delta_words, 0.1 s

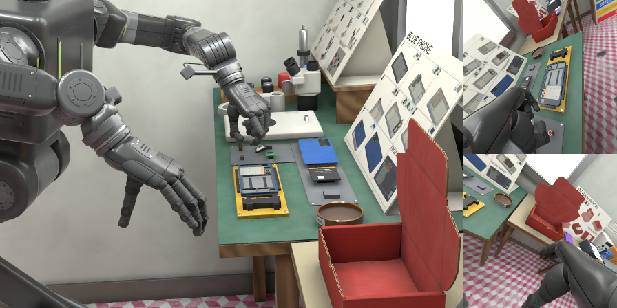R -125 460 972, 0 100 0, 99 0 -15, 96, tips 15 -12 123, 21 106 124, 4 106 125, -13 107 122, -28 104 102. L 10 533 1498, 0 100 0, -66 0 75, 10, tips 17 -29 107, 18 -65 108, 6 -43 74, -10 -40 66, -21 -39 59. Base. Camera 1329, -2 35 94, 100 5 0

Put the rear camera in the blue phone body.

R right 0 L left 3 down 2 away 19 ccw 10 close 1t500499499i500500500m500500500r500500500l500500500 B500500500
